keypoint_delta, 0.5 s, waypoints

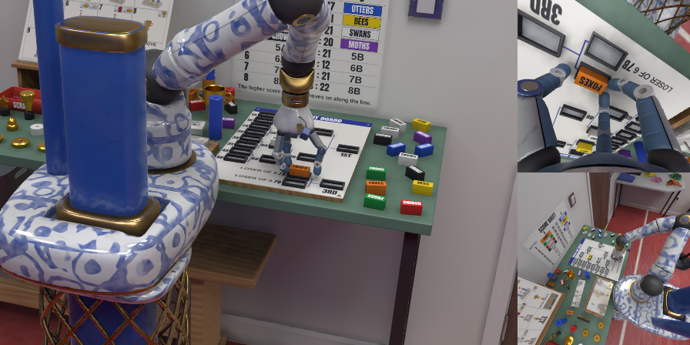R 104 726 1585, 0 100 1, -96 0 29, 45, tips 0 -61 147, 13 8 147, -13 8 147. Base. Camera 764, 2 43 90, 100 -4 0

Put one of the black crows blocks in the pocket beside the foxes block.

R506478503495500500505500501t500501500i500500500m500499500 B500500500
